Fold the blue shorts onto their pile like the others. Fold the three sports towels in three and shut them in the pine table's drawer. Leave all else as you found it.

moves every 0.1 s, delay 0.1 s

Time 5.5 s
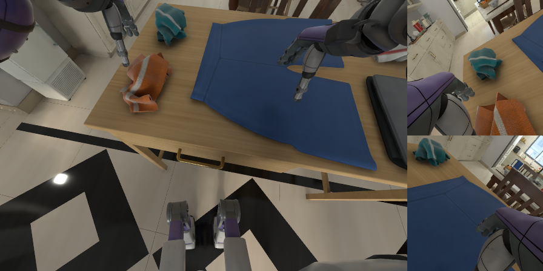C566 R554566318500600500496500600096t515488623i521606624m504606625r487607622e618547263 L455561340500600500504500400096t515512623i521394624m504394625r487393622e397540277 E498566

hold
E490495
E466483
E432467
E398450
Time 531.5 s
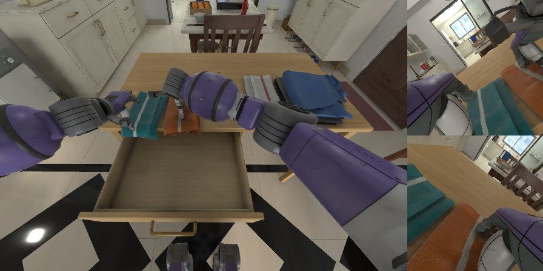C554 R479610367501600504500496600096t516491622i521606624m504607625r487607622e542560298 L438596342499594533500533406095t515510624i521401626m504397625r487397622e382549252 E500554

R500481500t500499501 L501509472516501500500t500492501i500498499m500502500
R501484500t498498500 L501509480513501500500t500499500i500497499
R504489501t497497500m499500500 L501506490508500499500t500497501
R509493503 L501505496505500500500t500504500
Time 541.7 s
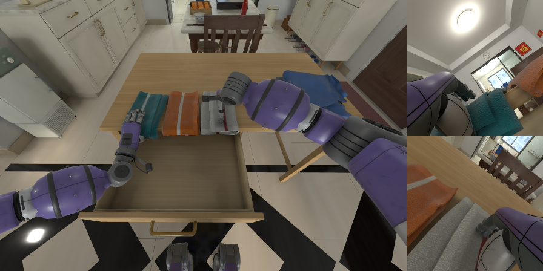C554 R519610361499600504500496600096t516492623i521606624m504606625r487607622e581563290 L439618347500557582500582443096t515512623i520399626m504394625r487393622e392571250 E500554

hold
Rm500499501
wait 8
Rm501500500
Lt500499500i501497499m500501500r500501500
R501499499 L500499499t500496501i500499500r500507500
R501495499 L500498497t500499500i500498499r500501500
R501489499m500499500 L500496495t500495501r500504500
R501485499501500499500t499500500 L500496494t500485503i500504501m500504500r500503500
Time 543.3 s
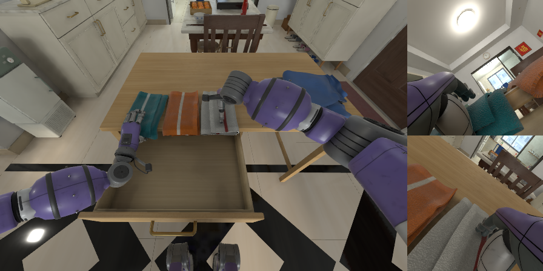C554 R519609361500600503500497600096t515492623i521606624m505607626r487607622e581563290 L439617346500557582500582443096t515510624i521398625m504395625r487397622e392571250 E500554

R500483497503500499500t499497500m499500500 L500495494t500495501i500504500
R500485493506500500500t500496500 L500496494t500497500i500506500m500506500r500504500
R500485486508500500500t500496500 L500495494t500501499m500505500r500504500
R501487480508500500500 L500496494t500498499i500504500m500505500r500505500
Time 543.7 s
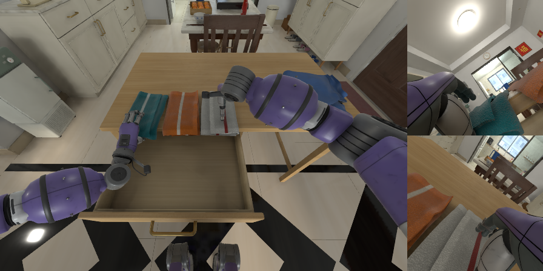C554 R520602359500600509500491600096t515489623i521606624m504606626r487607622e583561290 L439615343500557582500582443085t515502625i521404625m504400625r487402622e390570248 E500554

R500488476508500500500 L500496494t500497500i500504500m500505500r500505500
R500490473508500500500e513501491 L500496495t500496500i500505500m500505500r500505500
R499492473508500500500 L500496496t500495500i500505500m500505500r500505500
R499494476508500500500 L500497496i501505500m500505500r500505500
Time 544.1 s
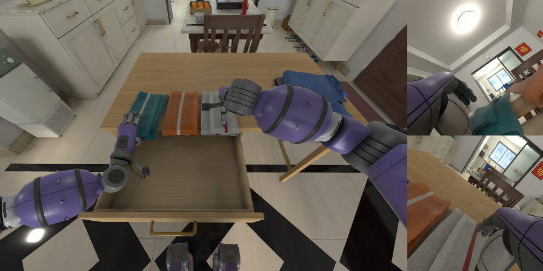C554 R520597350500598521500479598096t515488623i521606624m504606626r487607622e589563286 L439613341500557582500582443076t515499625i520409625m504406625r487408622e389568247 E500554

R500498478508500500500 L500498497t500496500i501505500m500505500r500505500
R500500481508500499500 L501498497499500500500t500496500i500505500m500505500r500505500
R500502482508500500500 Lt500496500i500505500m500505500r500505500
R500502483508500500500 L500499498t500495500i500505500m500506500r500505500
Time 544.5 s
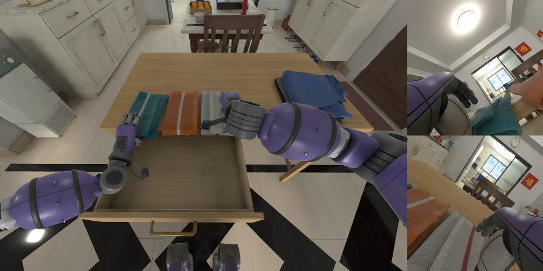C554 R519596341501594533500467594096t515488623i521606624m504606626r487607622e592565282 L439612340500558582500582442065t515494625i521415625m504412625r487414622e388567246 E500554

R501503483508500500500 Li500505500m500505500r500505500
R501504484508500500500 L500499498t500495500i500505500m500506500r500505500
R500505485508500499500e503506492 Li500505500m500505500r500505500
R500505486508500499500 L500499499499500500500t500495500i500505500m500505500r500505500
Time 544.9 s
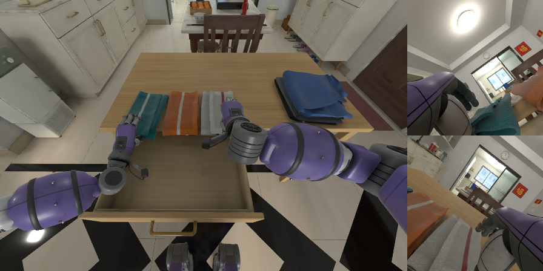C554 R520597335500590544500456590096t515488623i521606624m504606626r487607622e594569277 L439612339500558582500582442054t515489625i521421625m504419625r487420622e388567246 E500554

R500505487508500500500 L500500499t500491500i500505500m500505500r500505500
R501505488508500500500 Lt500494500i500505500m500505500r500505500
R501505491508500500500 L500500498t500491500i500505500m500505500r500505500
R501506493508500500500 Lt500495500i500505500m500505500r500505500
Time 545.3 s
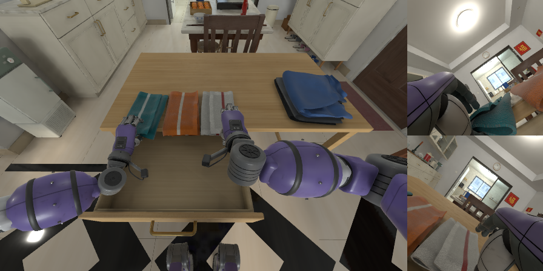C554 R520599330501584554500446584096t515488623i521606624m504606626r487607622e595572274 L439612339500558581500581442040t515481625i521427625m504425625r487426622e388567246 E500554

R500506494507500500500 L500500499499500500500i500505500m500505500r500505500
R500507494507500500500 L500500499t500495500i500505500m500506500r500505500
R500508495507500500500 L500500499i500505500m500505500r500505500
R501509495506500500500 Lt500494500i500505500m500506500r500505500
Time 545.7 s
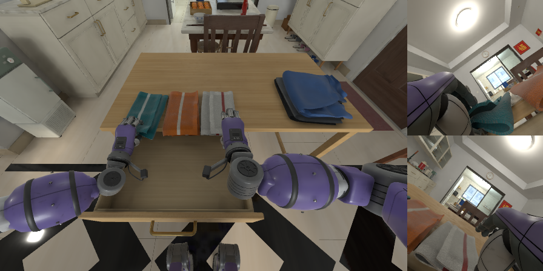C554 R520601328500578562500438578096t515488623i521606624m504606626r487607622e596575270 L439612338500559581500581441028t515476625i521433625m504432625r487432622e387566245 E500554

R501510496506500500500 L500501499t500495500i500505500m500505500r500505500
R501510496507500500500e499505496 L500501498499500500500t500495500i500505500m500505500r500505500
R500511497507500500500 Lt500495500i500505500m500505500r500505500
R500511497506500500500 L500500499t499495500i500506500m500505500r500505500
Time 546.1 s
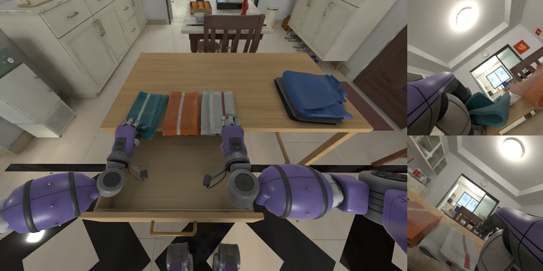C554 R520605326501572569500431572096t515488623i521606624m504606626r487607622e595578267 L439612337500560580500580440016t516470625i521439626m504438626r487438622e387566245 E500554

R500510498505500500500 Lt499494500i500506500m500505500r500505500
R500507499504500500500 L500501499t500494500i500507500m500506500r500505500
R500504499 Lt500493499i500508499m500506499r500505500
Lt500492499i500510498m500507499r500505500
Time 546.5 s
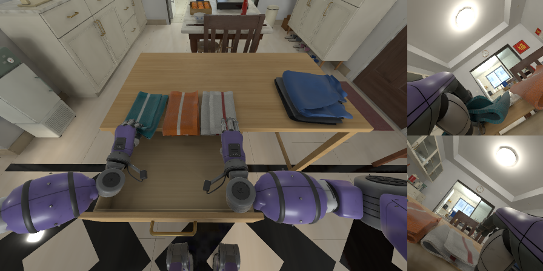C554 R520608326501567574500426567096t515488623i521606624m504606626r487607622e594580266 L439612337500560580500580440009t515467625i521442627m504443626r487444622e387566245 E500554

R500500500 Lt500496499i499505498m500507499r500506500
Li499504498m500507499r500506500
Lm500508498
Lt501485496i499509497m500505497r500503499
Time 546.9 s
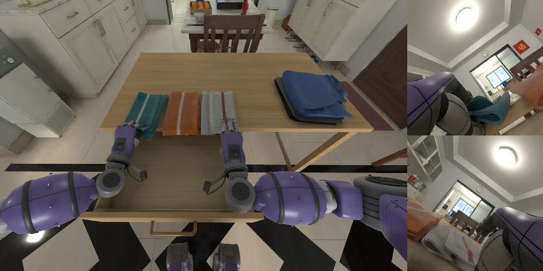C554 R520609326501567574500426567096t515488623i521606624m504606626r487607622e594580266 L439612337500560580500580440008t514468626i521444626m504447627r487451622e387566245 E500554

Lt503468488i499518493m500508495
Lt506455477i498527488m501513492
Lt507453473i497529485m501515491
hold
hold
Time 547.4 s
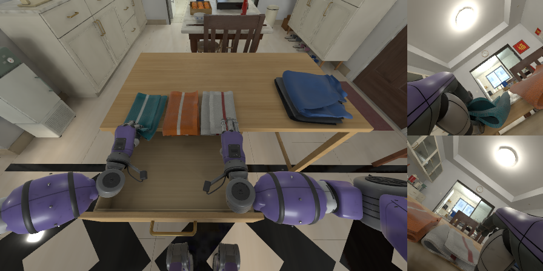C554 R520608326501567574500426567096t515488623i521606624m504606626r487607622e594580266 L439612337500560580500580440003t514464625i522446626m505446626r487452622e387566245 E500554

hold
hold
L500500495497500500500m496515492
L500500489493500500500
L500500482490500500500
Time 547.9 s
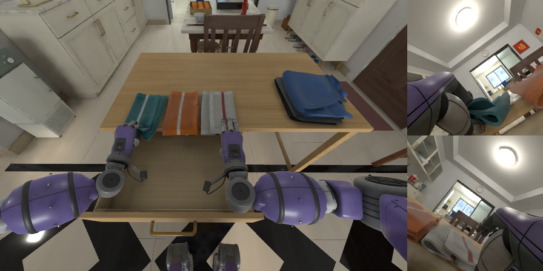C554 R520608326501567574500426567096t515488623i521606624m504606626r487607622e594580266 L439612336500561580500580439003t516464625i522446626m509446626r487452621e387566244 E500554

L500499477488500500500
L500499475487500500500
L500500475486500500500
L500502476486500500500
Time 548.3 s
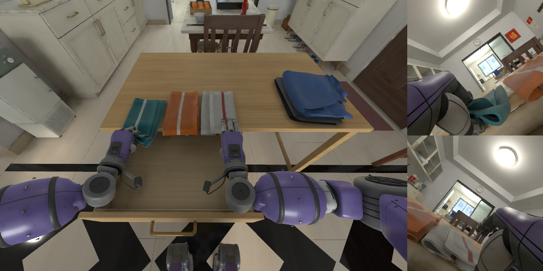C554 R520608326501567574500426567096t515488623i521606624m504606626r487607622e594580266 L439613328500572569500569428003t516464625i522446626m509446626r487452621e383559241 E500554

L500504476486500500500
L500506477486500500500
L500506478487500500500
L500505482489500500500
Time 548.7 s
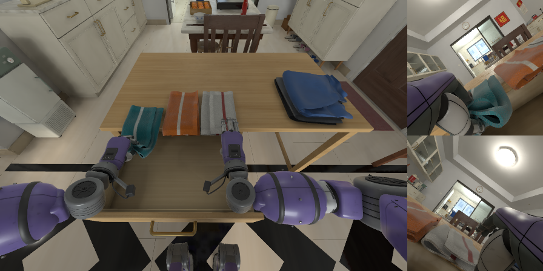C554 R520608326501567574500426567096t515488623i521606624m504606626r487607622e594580266 L439614318500583556500556417003t516464625i522446626m509446626r487452621e380553238 E500554

L500504487492500500500
L499503493
hold
L500500500
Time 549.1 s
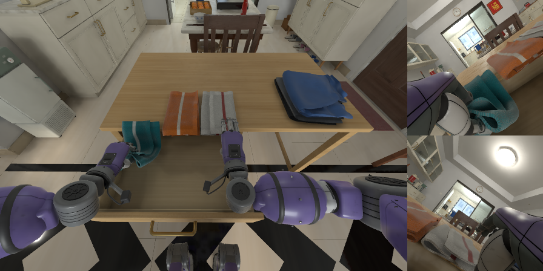C554 R520608326501567574500426567096t515488623i521606624m504606626r487607622e594580266 L439617311500590544500544410003t516464625i522446626m509446626r487452621e379550237 E500554

hold
hold
hold
hold
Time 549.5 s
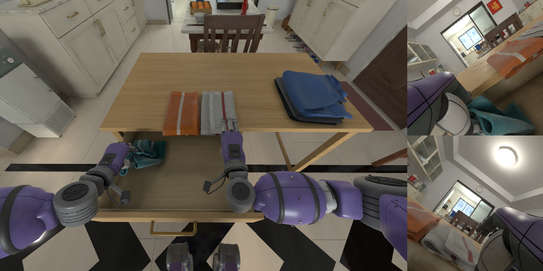C554 R520608326501567574500426567096t515488623i521606624m504606626r487607622e594580266 L439617311500590544500544410003t516464625i522446626m509446626r487452621e379550237 E500554

L501500501
hold
hold
hold
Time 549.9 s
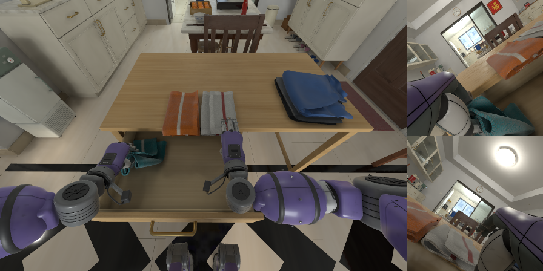C554 R520608326501567574500426567096t515488623i521606624m504606626r487607622e594580266 L439617311500590544500544410003t516464625i522446626m509446626r487452621e379550237 E500554

hold
hold
hold
hold
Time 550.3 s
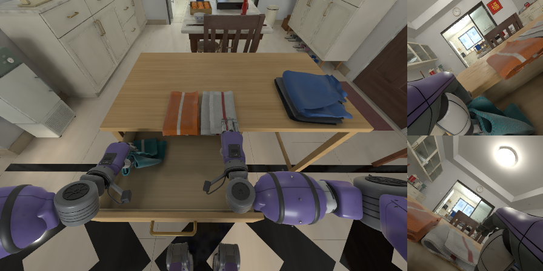C554 R520608326501567574500426567096t515488623i521606624m504606626r487607622e594580266 L439617311500590544500544410003t516464625i522446626m509446626r487452621e379550237 E500554

hold
hold
hold
hold
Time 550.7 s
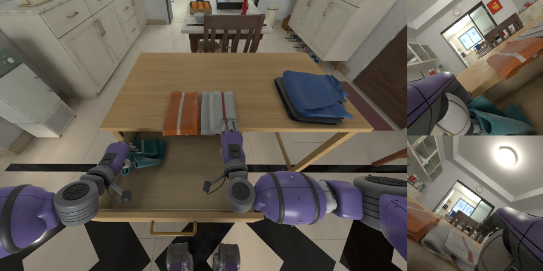C554 R520608326501567574500426567096t515488623i521606624m504606626r487607622e594580266 L439617311500590544500544410003t516464625i522446626m509446626r487452621e379550237 E500554

hold
L500502497497500500500
L499504493495500500500
L499507490492501500500
L499510488490501500500
L499511487489500500500i497526486
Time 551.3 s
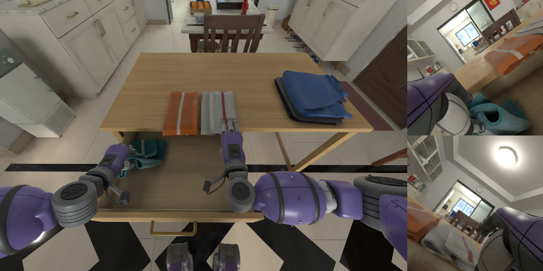C554 R520608326501567574500426567096t515488623i521606624m504606626r487607622e594580266 L439618309500592540500540408002t516464625i522447626m509446626r487453621e379549236 E500554

L500512486489500500500
L500512487490500500500
L500512487490500500500
L500512487490500500500
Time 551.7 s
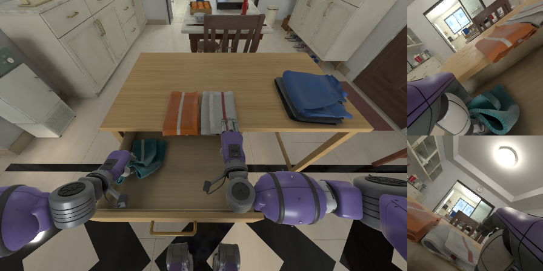C554 R520608326501567574500426567096t515488623i521606624m504606626r487607622e594580266 L439623303500597524500524403002t516464625i521447626m509446626r487452621e378548236 E500554

L500513488491500500500
L500513489491500500500
L500514488491500500500e501501504
L500514488492500500500
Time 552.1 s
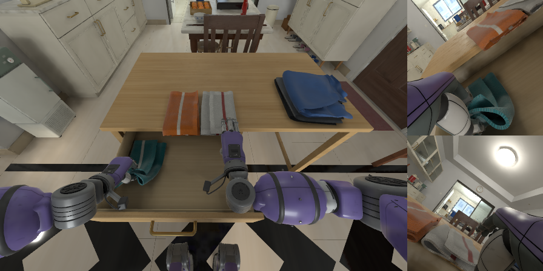C554 R520608326501567574500426567096t515488623i521606624m504606626r487607622e594580266 L439629297500599511499511401002t516464625i521447626m509446626r487452621e379549237 E500554

L500514489493500500500
L500511490494500500500
L500507493496500500500
L500504497
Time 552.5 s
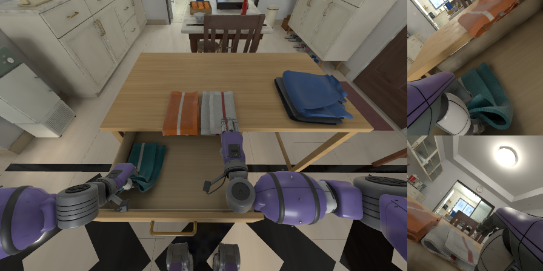C554 R520608326501567574500426567096t515488623i521606624m504606626r487607622e594580266 L439634292500600501500501400002t516464625i521447626m509446626r487452621e379550237 E500554

hold
L500500500
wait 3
Lt505459478i498523488m496514493
L500500499499500500500t502473489i499513494m496509495r500496500
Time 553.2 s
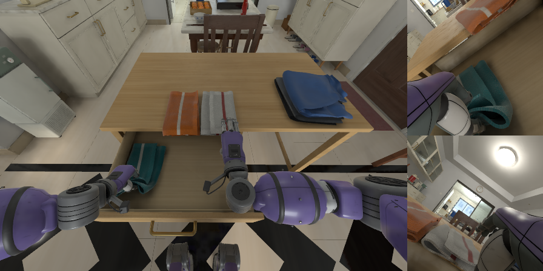C554 R520608326501567574500426567096t515488623i521606624m504606626r487607622e594580266 L439635291500600500500500400002t516464625i521447626m509446626r487452621e379550237 E500554

L500500498498500500500t500494497i500499498m497499498r500492500
L500500497t500499500i500497500m498498499r500491500
L500499497498500500500t500505499i498491499m498492499r501491500
L500499496t500501500i499496500m498496500r500495500
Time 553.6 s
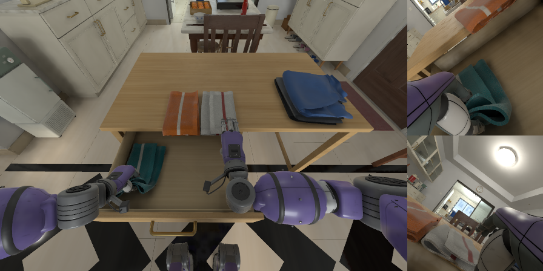C554 R520608326501567574500426567096t515488623i521606624m504606626r487607622e594580266 L439635291500600498499498400006t515465625i522443625m505444625r487446621e379550237 E500554

L500499497498500500500t500506499i499491499m499491499r500492500
L500500496t500503500i500497500m500497500r500496500
L500499497498499500500t500507500i500494500m501494500r500492500
L499499497497499500500t500503500i500498500m501498500r500496500
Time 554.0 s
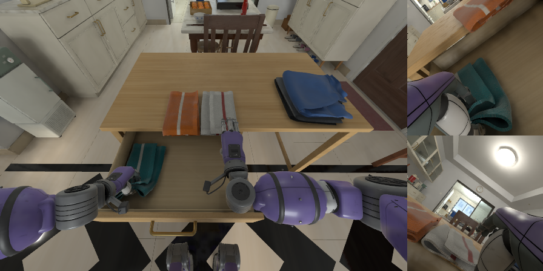C554 R520608326501567574500426567096t515488623i521606624m504606626r487607622e594580266 L439635289500600496499496400019t515470624i521435625m503436625r487437621e379549237 E500554

L499498498495500500500t500506500i500494500m501494500r500493500
L500498498493500500500t500502500i500498500m500498500r500497500
L500498497491500500500t500507500i500494500m500494500r500493500
L501497497491500500500t500503500i500498500m500498500r500497500
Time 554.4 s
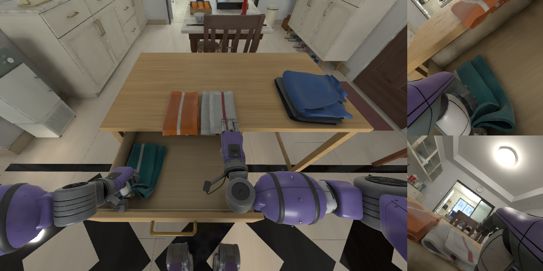C554 R520608326501567574500426567096t515488623i521606624m504606626r487607622e594580266 L439634288500599489500489401029t515475624i521431625m504431625r487431621e379548238 E500554

L500497498491500500500t500507500i500493500m500493500r500493500
L500496498491500500500t501502500i500498500m500498500r500498500
L500497498493500500500t501505500i500495500m500494500r500495500
L500498498495500500500
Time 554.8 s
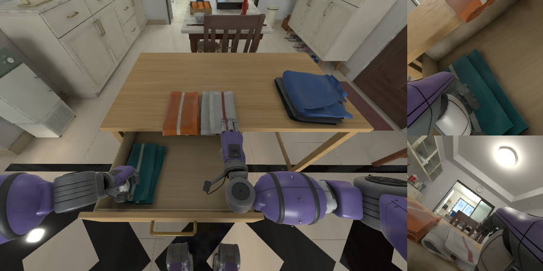C554 R520608326501567574500426567096t515488623i521606624m504606626r487607622e594580266 L439633286500597477500477403040t515480624i521425625m504426625r487425621e379548239 E500554

L500499499
Lt500502500
hold
hold
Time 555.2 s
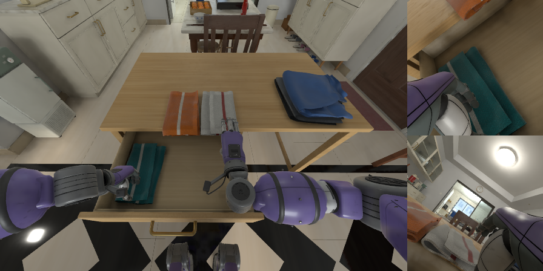C554 R520608326501567574500426567096t515488623i521606624m504606626r487607622e594580266 L439632286500596472500472404046t515483624i521423625m504422625r487422621e379548240 E500554

R499502503502500500500 L500497503503500500500t500501500i500499500r500499500
R498504506503500500500 L500494507507501500500t500502500i500497500m500498500r500497500
R497507510504499500500 L500490511512501500500
R497507512505499500500 L500488513515500500500t500503500m500497500
R498506513505500500500 L501488515516500500500i500498500r500498500
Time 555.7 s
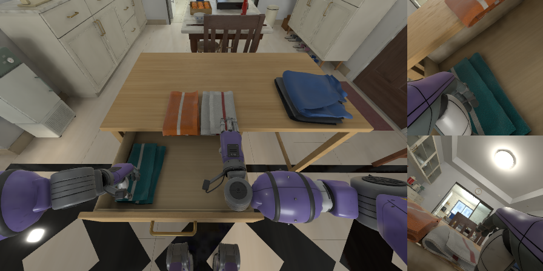C554 R520610328500565576500424565096t515488623i521606624m504606626r487607622e593581266 L439630288500598481499481402050t515485624i521420625m504421625r487420621e378547239 E500554

R499504513503500500500 L502488516516500500500t500503500i500498500m500498500r500498500
R499502513502500500500e496498507 L502490516516500500500i500498500m500498500r500498500
R499501513502500500500 L503490516517500500500t500502500i500498500m500498500r500498500
R499502512502500500500 L505491517517500500500t500503500i500497500m500498500r500497500
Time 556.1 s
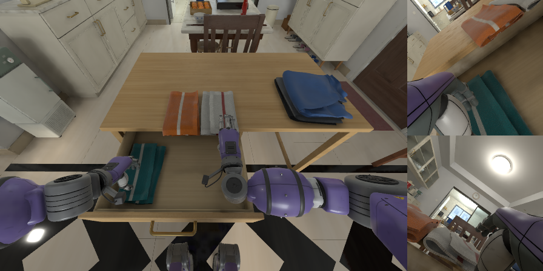C554 R519612334500560580500420560096t515488623i521606624m504606626r487607622e591582267 L440625296500600504500504400055t515488624i521418625m504418625r487418621e378546237 E500554

R500502512502500500500 L506491517517500500500m500498500
R500501512502500500500 L506491517516500500500t500503500i500497500m500497500r500497500
R499500512502500500500t500501500r500499500 L506490517516500500500e503509504
R500500514i500499500m500499499 L508488518517500500500t500503500i500497500m500497500r500497500
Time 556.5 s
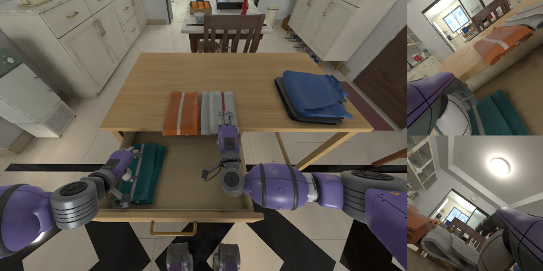C554 R519612339500558581500419558096t515488623i521606624m504606626r487607622e589581269 L442621303500596527500527404060t515491624i521415625m504416625r487415621e379550237 E500554

R500500514m500500499r500498500 L510487518517500500500i500498500
R500501514i500499500m500499500 L512487518517500500500t500504500i500496500m500496500r500496500
R500501512t500502501i500498501m500498501r500497500 L512488516516500500500t500502500i500498500m500498500r500498500
R500500509 L512489513514500500500t500504500i500496500m500496500r500496500
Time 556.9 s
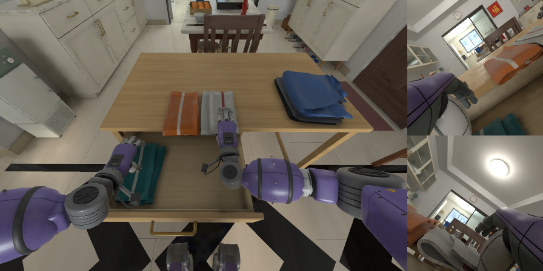C554 R519612344500557582500418557096t515489623i521605624m504606625r487605622e588581271 L446616312500587549500549413066t515494624i521412625m504412625r487412621e381556239 E500554

Rt500505501i500495501m500497500 L510492509511500500500t500502500i500498500m500498500r500498500
Rt500506502i500496501m500500499r500495500 L509494507508500500500t500505500i500496500m500496500r500496500
R500499499t500516503i500492502m500497500 L507495506506500500500t500502500i500498500m500498500r500499500
R500498498t500504500i500497500m500496500r500497500 L507495505504500500500t500505500i500496500m500496500r500496500
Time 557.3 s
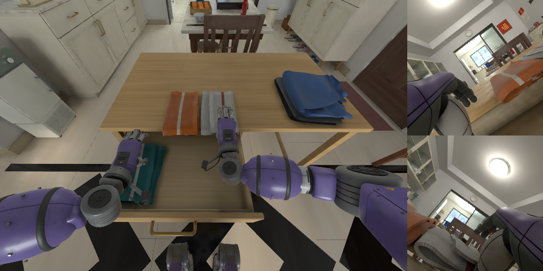C554 R519612347500557582500418557093t515493624i521600626m504603625r487602622e587581272 L450612316500578562500562422073t515497624i521409625m504409625r487408621e384562241 E500554

R500498497t500500499i500497499m500494500r500496500 L506496504503500500500t500502500i500498500m500498500r500498500
R500497497t500494499m500495500 L506496503503500500500t500505500i500496500m500495500r500495500
R500498496i500498499m500495500r500496500 L505496503503500500500t500502500i500498500m500498500r500498500
R500498496i500495500m500495500r500496500e502498502 L505497503503500500500t500504500i500496500m500495500r500496500
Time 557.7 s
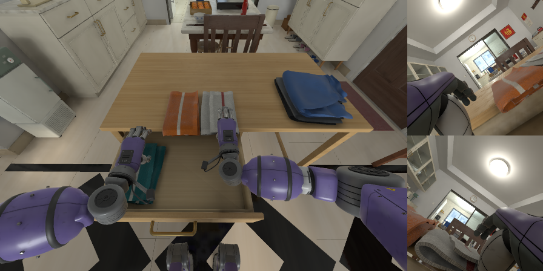C554 R519612346500557582500418557086t515496625i521595625m504597625r487597622e588581271 L452610318500575566500566425081t515502624i521405625m504405625r487404621e386565242 E500554

R500498496i500494500m500495500r500496500 L505498503503500500500t500502500m500498500
R500498497i500494500m500495500r500496500 L505499502503500500500t500504500i500496500m500496500r500496500
Ri500495500m500495500r500496500 L505499502503500500500t500502500i500498500
R500500498i500495500m500495500r500496500 L505499502503500500500t500503500i500497500m500497500r500497500
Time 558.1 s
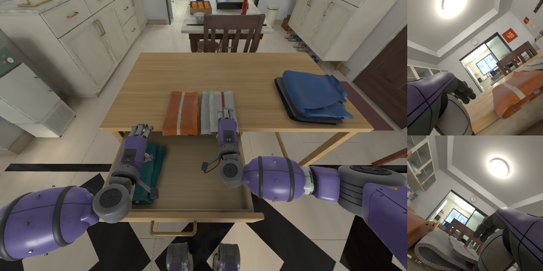C554 R519610344500557582500418557083t515492624i521589625m504592625r487592622e588580272 L454608320500572569500569428090t515506624i521400625m504401625r487400621e387567243 E500554

R500500498i500494500m500495500r500494500 L504499502m500497500r501497500
R500499498i500495500m500495500 L504500502501500500500t500502500e502501505
R500499498i500495500m500495500r500494500 L504500503502500500500t500502500i500499500m500498500r500498500
R500499498499500500500i500495500m500495500r500495500 L505500503
